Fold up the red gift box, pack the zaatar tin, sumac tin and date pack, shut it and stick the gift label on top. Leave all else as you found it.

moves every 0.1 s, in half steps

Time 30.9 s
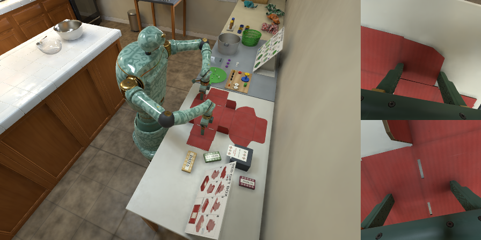C551 R544753441501600500538500592109e484682404 L547752519498600496537505593067e548681592

L496458480
L493448470
L487444451493500502500
L479444432490502503500
L471462412487502506506
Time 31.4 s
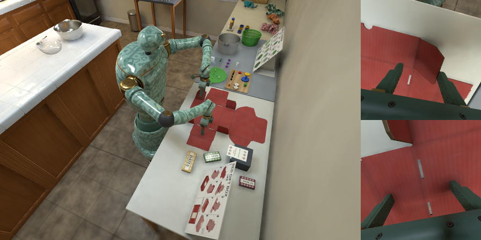C551 R544753441501600500538500593109e484682404 L543737512498600496537505593067e549672587

L466490400481502506500
L466524400476502509500
L471556410478502509500
L479566432482500509500
L483554452486500504500
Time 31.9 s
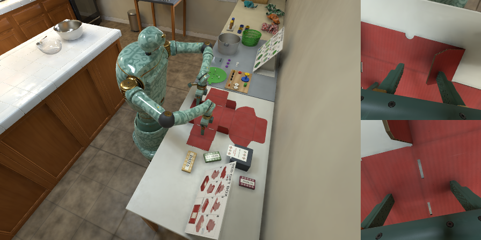C551 R544753441501600500538500593109e484682404 L535744491492598484537518591064e551678571

L491552471
L497540484
L501502496
L509468503
L533452503
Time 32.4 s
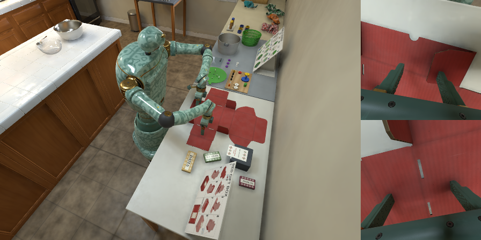C551 R544753441501600500538500593109e485682404 L535745489493598481537521591064e551681570

R499522502499500502491 L553456499
R501496504 L559470495
R502468507500498500500 L551484494500502500536
R506458513501484496500 L530490500500508500500
R504468520502470494500 L506488506501518498500
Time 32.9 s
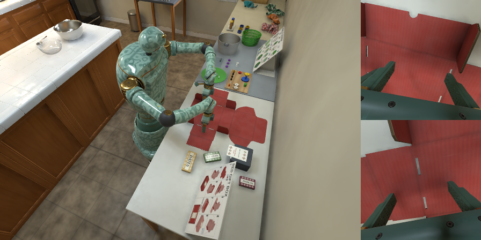C551 R545747443502600501531499595100e485679404 L547739489491598481540521589100e551678571

R508484526502462494500 L496486511501526496500
R512488527501460496500 L496484511501534496500
R512490527503460497500 L497482514503536497500
R511490529504462495500 L497480514503536497500
R509492529502462494500 L495480513501536496500
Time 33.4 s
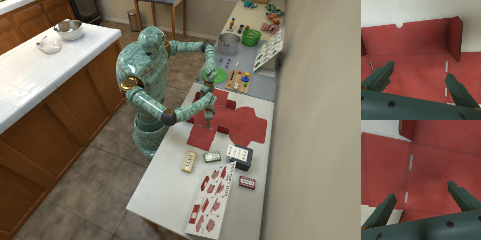C551 R548744450505600504495496600100e487680406 L546734492489598485566518573100e551676572

R509490529502462494500 L495482515501538496500
R512492527502462494500 L494484517501538496500
R512492527502462494500 L494486517503536497500
R511496529502460494500 L494490519503536497500
R511496529504460495500 L494492519501536496500
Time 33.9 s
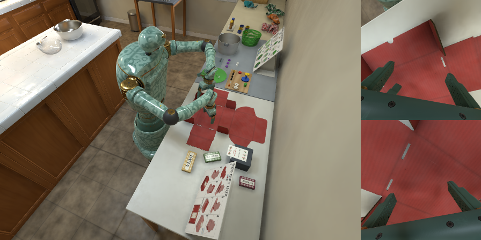C551 R551742457508599508460496592100e489683409 L545730496489599490587514546100e551675574

R509500529504462495500 L491494520501536496500
R509500529502462494500 L491494520503536497500
R509504529502462494500 L491496520503536497500
R511504529502462494500 L491496520501536496500
R512508527502462494500 L490498522501538496500
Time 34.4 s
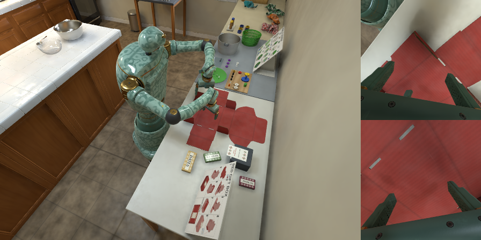C551 R554743465509599513431496572100e492686413 L543729502490599495598511515100e551675577

R509510529502462494500 L490498522503536497500
R510510527504462493500 L490500522504536495500
R510510527504462495500 L490500522502536494500
R509510524502462494500 L488500521501536496500
R506514521502466494500 L490500522501536496500
